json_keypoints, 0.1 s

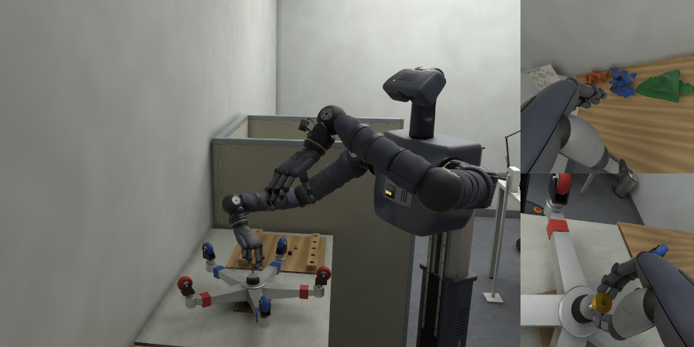R 444 -343 905, 0 0 -100, -20 98 0, 22, tips 15 26 124, 24 63 125, 6 63 125, -10 43 56, -22 42 51. L 546 95 1280, 0 0 -100, -100 0 0, 96, tips 15 12 123, 21 -106 124, 4 -106 125, -13 -107 122, -28 -104 102. Base. Camera 1134 1150 1672, -42 -87 -26, -90 43 0
{"right": {"points": [443.9, -342.9, 1025.5, 448.5, -363.4, 905.5, 440.0, -322.4, 905.4], "thumb": [15.3, 26.4, 124.2], "index": [23.9, 63.3, 125.0], "middle": [6.0, 63.1, 125.2], "ring": [-10.1, 43.3, 55.6], "little": [-22.0, 41.7, 50.9]}, "left": {"points": [546.0, 95.2, 1399.6, 487.9, 95.2, 1279.6, 603.9, 95.2, 1279.6], "thumb": [15.1, 12.0, 123.1], "index": [21.1, -105.7, 124.2], "middle": [4.0, -106.2, 125.3], "ring": [-12.5, -106.9, 121.5], "little": [-28.1, -104.4, 102.2]}, "base": [0.0, 0.0, 0.000]}

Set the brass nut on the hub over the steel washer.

{"right": {"points": [444.0, -343.0, 1020.3, 447.1, -356.1, 900.3, 441.7, -329.9, 900.3], "thumb": [16.7, 39.1, 121.0], "index": [22.6, 55.5, 122.5], "middle": [5.9, 58.2, 123.3], "ring": [-10.2, 43.6, 55.5], "little": [-21.7, 41.7, 50.9]}, "left": {"points": [546.0, 95.4, 1399.6, 488.0, 95.3, 1279.6, 604.0, 95.3, 1279.6]}, "base": [0.0, -0.1, 0.000]}
